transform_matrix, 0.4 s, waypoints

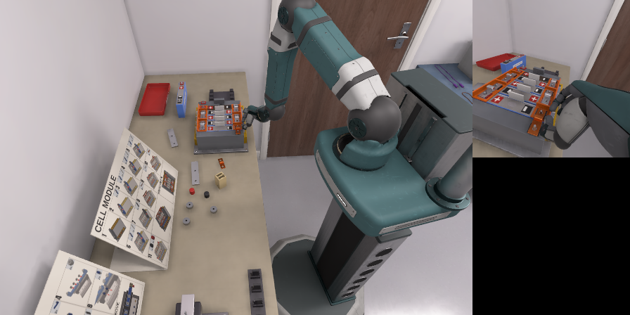R 247 -482 114, 49 -14 -86, -29 -96 0, 4, tips 18 33 106, 18 60 108, 6 43 74. Base. Camera 495 425 936, -16 -65 -74, -97 25 -1
matrix: 0.826 -0.286 0.486 0.247 -0.248 -0.958 -0.143 -0.482 0.506 -0.002 -0.862 0.114; gripper: 0.004; thumb: 0.018 0.033 0.106; index: 0.018 0.060 0.108; middle: 0.006 0.043 0.074
base: 0.000 0.000 0.000

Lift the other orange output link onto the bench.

matrix: 0.834 -0.256 0.489 0.263 -0.222 -0.967 -0.128 -0.488 0.506 -0.002 -0.863 0.092; thumb: 0.018 0.033 0.107; index: 0.018 0.061 0.108
